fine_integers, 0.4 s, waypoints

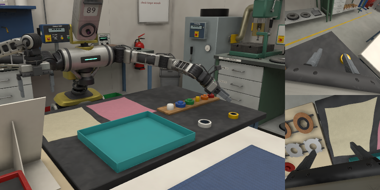R 309 -348 166, 0 0 -100, 0 100 0, 110. L 685 454 79, 58 55 -60, 68 -73 -1, 66. Base. Camera 1395 -621 473, -76 58 -30, 61 80 0
30931,-34793,16595,-8,31410,-14,11000,68484,45387,7852,-23762,-9304,-11759,6554,0,0,0

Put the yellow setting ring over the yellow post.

30932,-34793,16581,-10,31414,-8,11000,74533,41897,6438,-25297,-6785,-12604,6554,-8,0,-1
